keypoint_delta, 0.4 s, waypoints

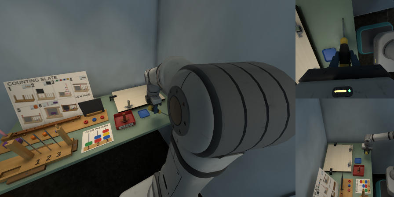R 39 408 459, 7 100 7, 33 5 -94, 33. Base. Camera 515, 0 58 82, 100 0 0

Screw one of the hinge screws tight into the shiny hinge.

R534450491364460425339457486 B500500500
